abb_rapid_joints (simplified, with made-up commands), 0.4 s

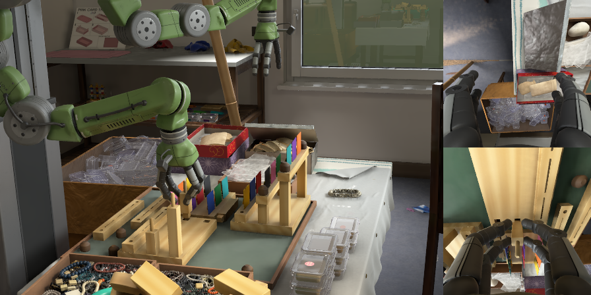R joints -23 -26 45 85 148 124 -19, 377 -21 99, 0 20 -98, -100 -2 0, 15, tips 18 -15 147, 18 15 147, -18 18 148, -18 -17 148. L joints 57 32 50 29 123 144 156, 383 668 294, 0 0 -100, 0 -100 0, 126, tips 18 74 147, 18 -74 147, -18 -74 147, -18 74 147. Torso joints 737. Base. Camera 980 -1340 621, -34 90 -27, 94 35 -3
T_ROB_R: MoveAbsJ [-22.9,-26.0,45.4,84.8,147.8,123.6,-19.1], v10, fine, tool0;
T_ROB_R: g_MoveTo 14.7;
T_ROB_R: Set_thumb [18.4,-15.3,146.5];
T_ROB_R: Set_index [18.4,15.4,146.8];
T_ROB_R: Set_middle [-18.4,17.5,147.7];
T_ROB_R: Set_ring [-18.4,-17.1,147.7];
T_ROB_L: MoveAbsJ [57.3,31.5,50.0,29.4,122.8,144.3,155.5], v10, fine, tool0;
T_ROB_L: g_MoveTo 126.1;
T_ROB_L: Set_thumb [18.4,74.0,146.6];
T_ROB_L: Set_index [18.4,-74.1,146.5];
T_ROB_L: Set_middle [-18.4,-74.1,146.5];
T_ROB_L: Set_ring [-18.4,74.1,146.5];
Set_torso [737.3];
Set_base [0.0,0.0,0.0];

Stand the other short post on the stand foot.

T_ROB_R: MoveAbsJ [-23.9,-25.6,45.1,84.4,146.6,123.4,-17.5], v10, fine, tool0;
T_ROB_R: g_MoveTo 14.3;
T_ROB_R: Set_thumb [18.4,-14.9,146.1];
T_ROB_R: Set_index [18.4,15.5,146.2];
T_ROB_R: Set_middle [-18.4,9.4,145.6];
T_ROB_R: Set_ring [-18.4,-10.0,144.7];
Set_base [0.0,0.1,0.0];
